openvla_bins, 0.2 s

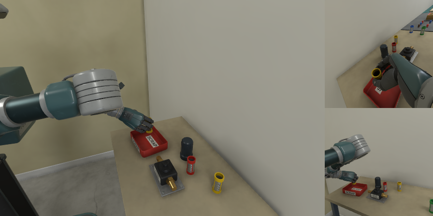R -66 64 783, 52 33 79, 73 31 -61, 25, tips 15 24 124, 22 64 126, 4 65 125, -13 58 122, -27 60 109. Base. Camera 535, -1 -89 -46

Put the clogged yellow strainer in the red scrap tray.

129 143 135 130 127 130 28 128 128 128 128 128 128 128 128 128 128 128 128 128 128 128 128 128 128
